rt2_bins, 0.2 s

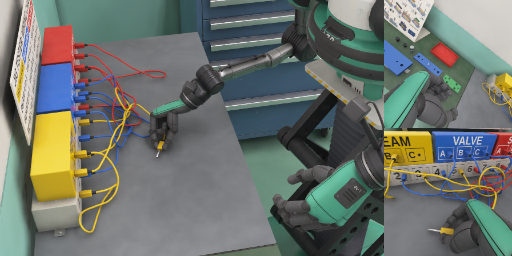R 442 -238 14, 39 38 -84, 67 -74 -2, 3, tips 15 33 124, 17 56 125, 7 45 63, -10 43 56, -22 41 51. L 421 304 318, 14 -81 -57, -81 -42 40, 25, tips 15 -26 124, 21 -67 126, 4 -67 125, -12 -68 122, -27 -69 109. Base. Camera 805 795 939, -32 -71 -62, -90 43 -3

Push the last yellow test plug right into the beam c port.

0 128 128 130 128 129 128 255 129 128 128 128 128 128 128 128 128 128 128 128 128 128 128 128 128 128 128 128 128 187 128 128 128 128 128 128 128 128 128 128 128 128 128 128 128 128 128 128
